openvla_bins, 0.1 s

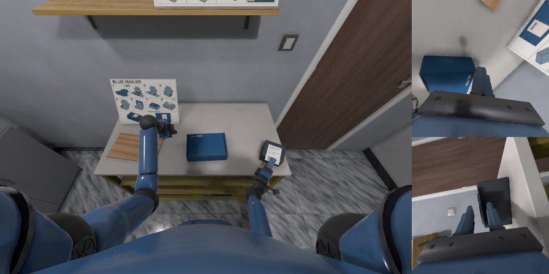R 364 139 823, 60 -65 46, 0 57 82, 31. L -185 -27 859, 29 15 95, -18 -96 20, 0. Base. Head 0 55. Camera 1628, 0 -57 -82

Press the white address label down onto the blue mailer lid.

128 128 128 128 128 128 83 128 128 128 128 128 128 0 128 128 128 128 128
